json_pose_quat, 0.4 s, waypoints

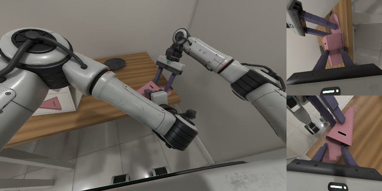R 506 -154 22, -26 34 -90, 80 61 0, 60. L 438 -78 52, 86 10 -50, -50 -8 -86, 51. Base. Head -9 49. Camera 146 -11 402, 66 -10 -75, -15 -99 0
{"right": {"position": [0.506, -0.154, 0.022], "rotation": [0.196, -0.433, -0.874, -0.097], "gripper": 0.060}, "left": {"position": [0.438, -0.078, 0.052], "rotation": [0.370, -0.653, 0.570, -0.334], "gripper": 0.051}, "base": [0.000, 0.000, 0.000], "head": [-0.149, 0.849]}

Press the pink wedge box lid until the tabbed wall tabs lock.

{"right": {"position": [0.518, -0.159, 0.045], "rotation": [0.207, -0.439, -0.871, -0.077]}, "left": {"position": [0.438, -0.078, 0.041], "rotation": [0.358, -0.658, 0.580, -0.319], "gripper": 0.049}, "head": [-0.147, 0.848]}
